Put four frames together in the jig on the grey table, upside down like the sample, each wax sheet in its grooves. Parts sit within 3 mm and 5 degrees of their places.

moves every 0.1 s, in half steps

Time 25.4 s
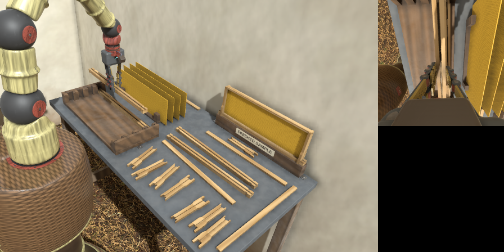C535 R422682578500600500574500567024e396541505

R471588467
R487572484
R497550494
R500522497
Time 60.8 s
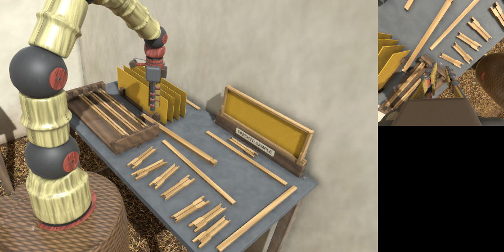C535 R475665519499600499501499400026e438537440

R541514499500434500500
R541514499501432499500
R540514501501432499500
R540514501500432500500
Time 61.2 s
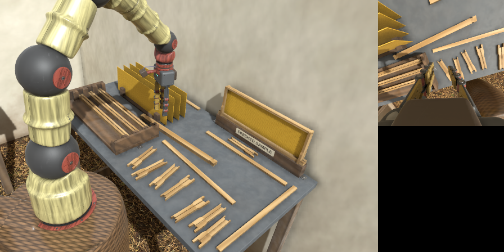C535 R484669520499600499549500413041e443539444

R541514502500432500500
R541516502501432499500
R541514502501432499500
R540514501501432499500
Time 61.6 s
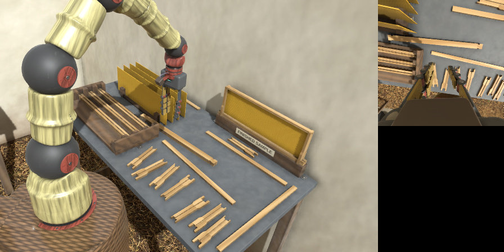C535 R493673521499600499585501448041e448542448

R540514501501432499500
R540514501501434499500
R540514501500434497500
R540516501500432497500
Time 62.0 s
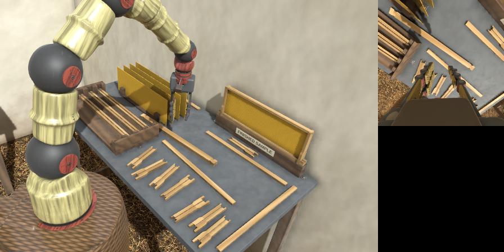C535 R502677521499600499600501495041e454546451

R538514502500432500500
R538514502500432500500
R538514502501434499500
R535514502501438499500
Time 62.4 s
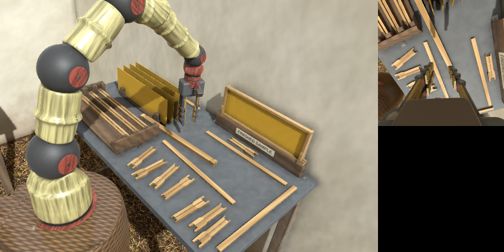C535 R511681522499600499590501545041e459550454

R533510502501444499500
R524506502501456499500
R514504500501470499500
R506500497500484497500
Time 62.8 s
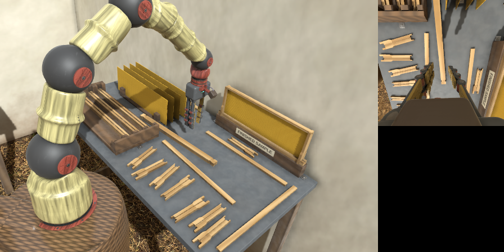C535 R517683523499600500570501572041e463552456

hold
R497496500500500500500
hold
R499496499
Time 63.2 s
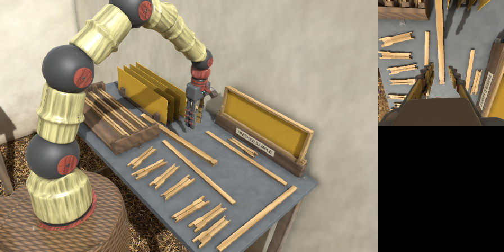C535 R517683523499600499568501573041e463553456

hold
hold
hold
hold
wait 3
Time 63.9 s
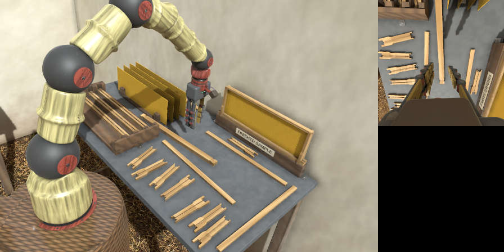C535 R517683523499600499568501573041e463552456

R483514511
R466534528
R447554546
R436568557
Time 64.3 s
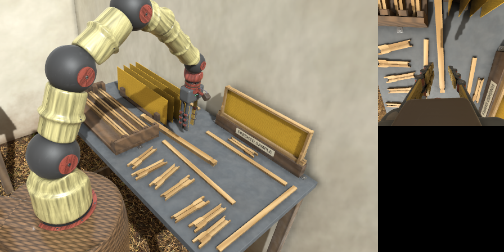C535 R509692530499600499568501573041e462556461

R433578557
R439580549
R459574532
R479568515
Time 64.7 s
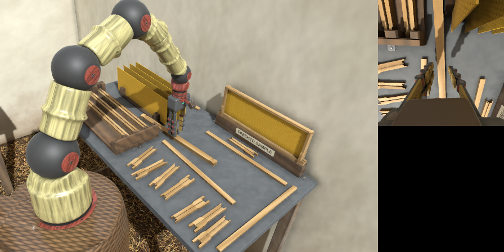C535 R499710540500600498568501573041e461566473

R493552504
R497536497
R499516499
R499504499
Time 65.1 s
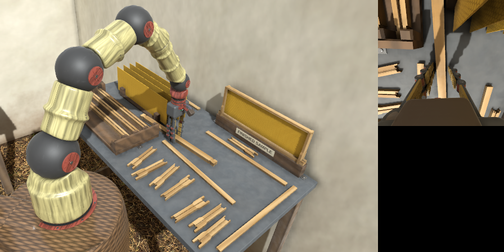C535 R498717540499600499568501573041e462571476

R499498499
hold
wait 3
R499496499500498500472
hold
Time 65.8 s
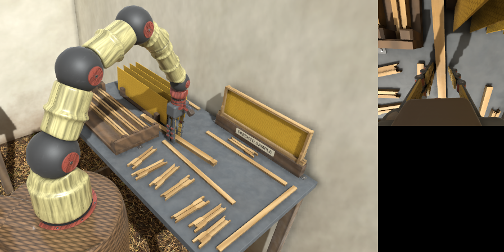C535 R498717540499600499568501573041e462572476

hold
hold
hold
hold
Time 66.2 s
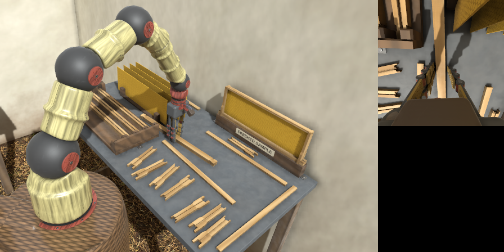C535 R498717540499600499568501574034e462572476

hold
hold
hold
hold
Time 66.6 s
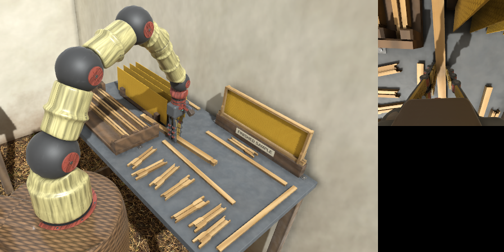C535 R498717540499600499568501574024e462572476

hold
hold
R497472497
R497444497
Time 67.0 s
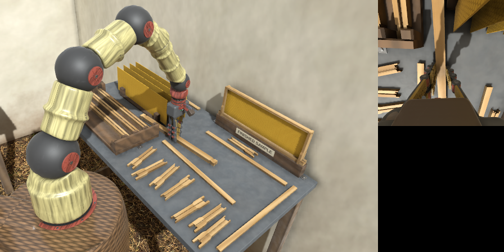C535 R498716540499600499568501574024e462570475

R496410499
R487392498501500499500
R457392505504502496500
R423410510507500493500
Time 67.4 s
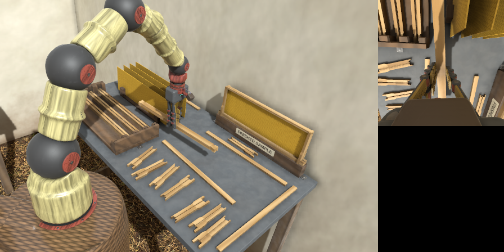C535 R495695540501600502568498573024e455558467

R397434514509500489500
R382456517510500490500
R377472517511500489500
R378478518511500489500
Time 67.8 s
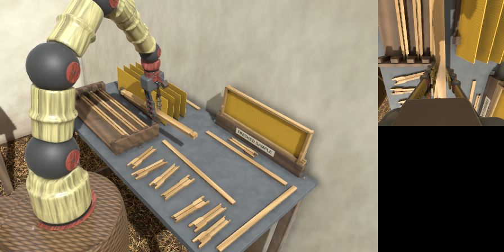C535 R471685544510599509567486573024e439548460

R377482517513500490500
R377484517513500490500
R377482517514500489500
R378484518516502487500
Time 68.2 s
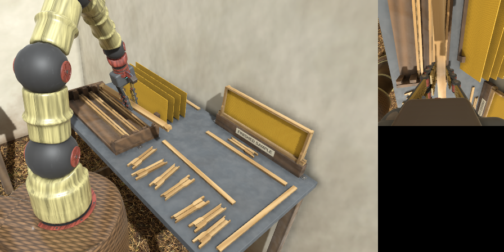C535 R444682548520596518566473571024e424545456

R378488518519502482500
R385492517524502476500
R409500516532502472500
R438508513534500469500
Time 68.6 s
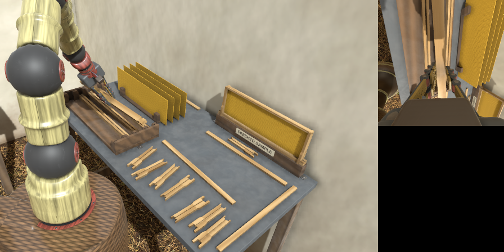C535 R420681552537586534559450563024e410549453

R462512512536500468500
R474514511537502467500
R477514511539502465500
R476516510537502464500
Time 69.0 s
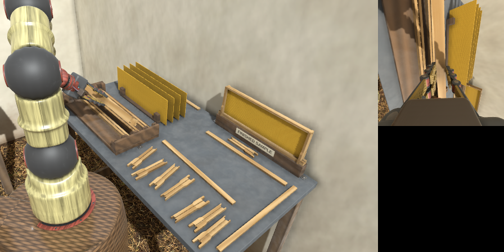C535 R412685555556563554543422545024e399561454

R477516508537502464500
R477516508537502464500
R479516507537502464500
R479516504536504465500
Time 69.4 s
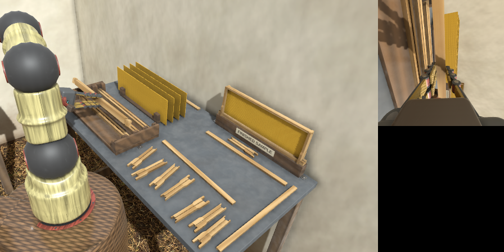C535 R406688558569529566520404521024e387580462

R482526504532504466500
R484536504527502471500
R494542500519502482500
R501540496509500492500
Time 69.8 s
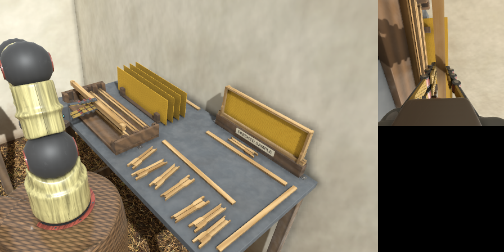C535 R401696559574502567501400501024e378602470

R504522496
hold
hold
hold
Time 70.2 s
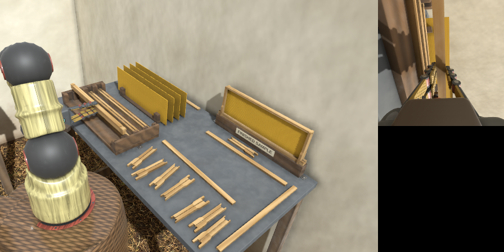C535 R402699559573500568500400500024e377605471

hold
hold
R506498497
R509498497
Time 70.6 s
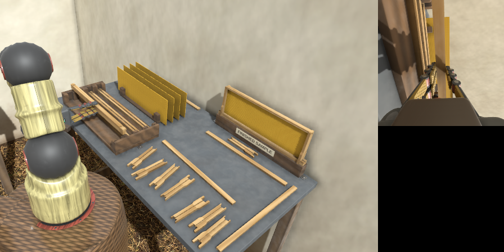C535 R402700559574500568500400501024e377605471

hold
hold
hold
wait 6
R503500497
